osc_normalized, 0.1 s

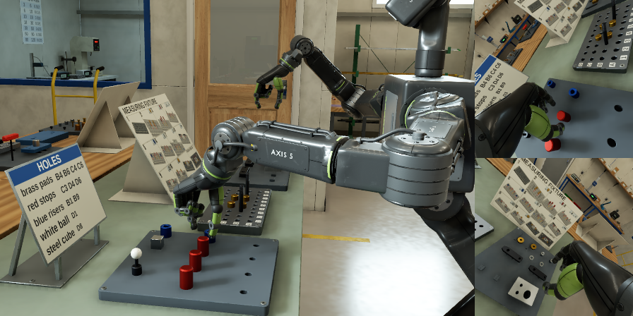R 432 -404 223, 0 0 -100, 100 9 0, 28, tips 15 17 124, 15 76 125, 6 44 75, -10 40 66, -21 39 60. L 489 323 59, 0 1 -100, -79 61 0, 25, tips 15 -19 124, 15 -74 125, 6 -44 74, -10 -40 66, -21 -39 60. Base. Camera 296 1172 399, 14 -96 -22, -99 -15 2

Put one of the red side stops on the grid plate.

[0.000, 0.000, 0.000, 0.000, 0.000, 0.000, 0.41, 0.000, 0.000, 0.000, 0.000, 0.000, 0.000, 0.000, 0.000, 0.000, 0.000, 0.000, 0.000, 0.000, 0.000, 0.000, -0.002, 0.000, -0.026, 0.000, 0.000, 0.000, 0.58, 0.000, -0.033, 0.000, 0.001, 0.023, 0.000, 0.000, 0.000, 0.000, 0.000, 0.000, 0.000, 0.000, 0.000, 0.000, 0.000, 0.000, 0.000]
